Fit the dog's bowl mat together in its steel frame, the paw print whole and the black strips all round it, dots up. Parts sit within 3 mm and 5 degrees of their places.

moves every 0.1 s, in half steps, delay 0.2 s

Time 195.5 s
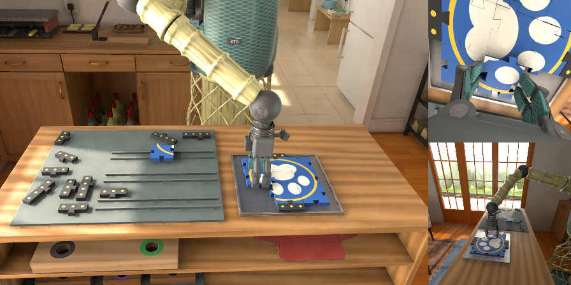C532 R538672478501600499503499400073e447554530

R499498502500498500500
R497498503500498500509
hold
hold
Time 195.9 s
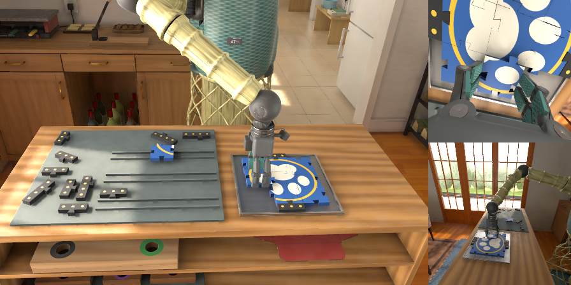C532 R538671478502600499504498400077e447554531

hold
hold
R500490500
R503480503
R514482514
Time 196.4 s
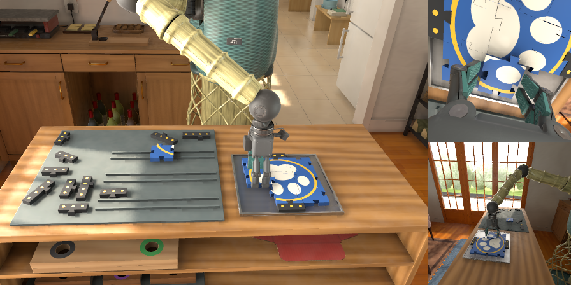C532 R538671479501600499504499400082e446553531

R526490525502500501500e513492500
R520496520
hold
hold
